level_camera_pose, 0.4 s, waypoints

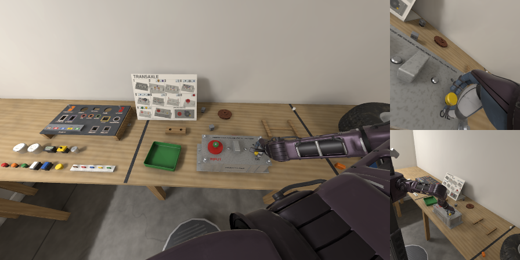R 302 552 323, 0 100 0, 29 0 96, 32, tips 13 16 104, 20 61 106, 5 61 105, -8 35 50, -18 34 44. Base. Head -20 50. Camera 669, 0 77 64, 100 0 0
R575638331500600500529500596032t500500500i500500500m500500500r500500500l500500500 B500500500 E500500

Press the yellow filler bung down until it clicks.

R575636331500600500529500596031t500502500i500501500m500501500r500498504l500499503
